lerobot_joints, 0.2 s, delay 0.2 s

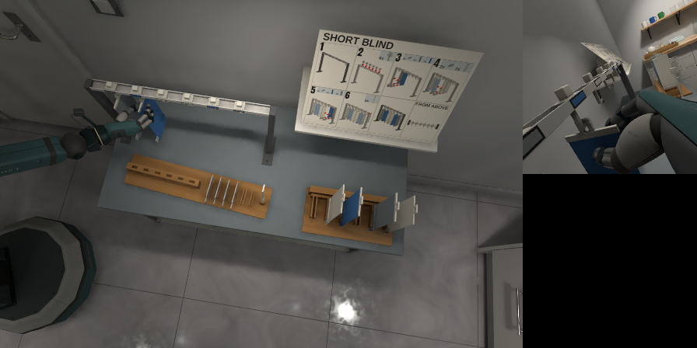R joints -12 68 55 -20 74, 908 225 277, 60 72 -34, 79 -61 9, 16, tips 15 31 124, 21 62 125, 4 62 125. Torso joints 658. Base. Camera 1088 -375 1316, 10 25 -96, 95 -32 1
{"j1.pos": -12.5, "j2.pos": 67.9, "j3.pos": 54.8, "j4.pos": -20.3, "j5.pos": 73.5, "grip.pos": 16, "thumb_x.pos": 14.9, "thumb_y.pos": 31.4, "thumb_z.pos": 124.1, "index_x.pos": 20.9, "index_y.pos": 62.1, "index_z.pos": 125.0, "middle_x.pos": 4.1, "middle_y.pos": 61.9, "middle_z.pos": 124.8, "t1.pos": 658.5, "forward.pos": 0.0, "left.pos": 0.0, "turn_left.pos": 0.0}

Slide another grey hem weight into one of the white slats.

{"j1.pos": -10.1, "j2.pos": 62.0, "j3.pos": 66.9, "j4.pos": -26.4, "j5.pos": 73.0, "grip.pos": 16, "thumb_x.pos": 14.8, "thumb_y.pos": 31.8, "thumb_z.pos": 124.6, "index_x.pos": 21.0, "index_y.pos": 62.7, "index_z.pos": 124.8, "middle_x.pos": 4.3, "middle_y.pos": 62.0, "middle_z.pos": 124.8, "t1.pos": 658.4, "forward.pos": 0.0, "left.pos": 0.0, "turn_left.pos": 0.0}
